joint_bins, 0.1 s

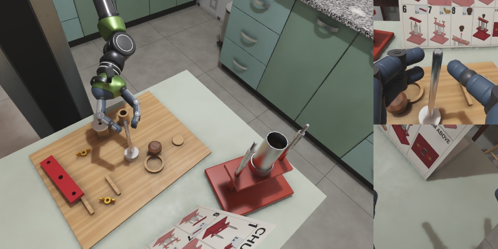R joints 26 15 75 37 -114 1, 568 -304 209, 51 39 -77, 78 -59 22, 126, tips 0 -75 146, 12 74 147, -12 74 147. L joints -12 -33 90 111 -41 -27, 368 96 167, 95 -16 -28, -17 -99 0, 24, tips 0 21 146, 12 -21 147, -12 -20 147. Torso joints 822. Base. Camera 726 -43 677, -42 42 -80, 63 78 8

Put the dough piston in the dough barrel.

128 128 128 128 128 128 255 128 128 128 128 128 128 128 128 128 128 128 128 128 128 128 40 128 126 128 128 130 128 128 131 128 128 128 128 128
